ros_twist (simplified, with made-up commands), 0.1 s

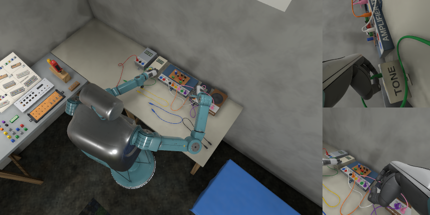R 519 -347 264, 0 50 -87, 100 1 0, 10, tips 18 29 107, 18 65 108, 7 44 74. L 714 74 69, 78 40 -48, -53 83 -16, 0, tips 14 -37 106, 18 -57 109, 7 -45 63. Base. Camera -206 -509 1527, 38 22 -90, 44 -90 -3

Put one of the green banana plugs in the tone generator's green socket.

right_twist: {linear: {x: 0.000, y: 0.000, z: 0.000}, angular: {x: 0.00, y: 0.00, z: 0.00}}
right_gripper: {position: 0.010}
right_thumb: {thumb_x: 0.000, thumb_y: 0.000, thumb_z: 0.000}
right_index: {index_x: 0.000, index_y: 0.000, index_z: 0.000}
right_middle: {middle_x: 0.000, middle_y: 0.000, middle_z: 0.000}
left_twist: {linear: {x: 0.002, y: -0.001, z: -0.014}, angular: {x: 0.00, y: 0.00, z: 0.00}}
left_gripper: {position: 0.000}
left_thumb: {thumb_x: 0.000, thumb_y: 0.000, thumb_z: 0.000}
left_index: {index_x: 0.000, index_y: 0.000, index_z: 0.000}
left_middle: {middle_x: 0.000, middle_y: 0.000, middle_z: 0.000}
cmd_vel: {linear: {x: 0.000, y: 0.000}, angular: {z: 0.00}}
